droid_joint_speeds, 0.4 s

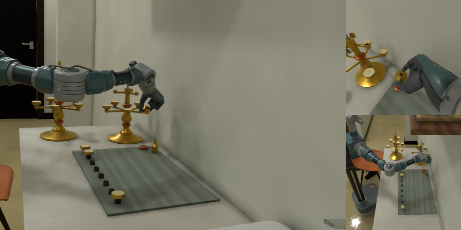R joints 69 75 -64 73 102 -52 17, 614 -451 191, 14 48 -87, 96 -27 0, 20, tips 15 21 124, 16 67 126, 6 45 63, -10 42 56, -22 41 51. Torso joints 631. Base. Camera -601 -1403 495, 81 55 -20, 57 -82 7

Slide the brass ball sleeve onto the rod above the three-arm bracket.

[0.41, -0.31, 0.00, 0.05, -0.35, -0.31, 0.44, 0.95, 0.000, 0.000, 0.000, 0.000, 0.000, 0.000, 0.000, 0.000, 0.000, 0.000, 0.000, 0.000, 0.000, 0.000, 0.000, -0.001, 0.000, 0.000, 0.000]
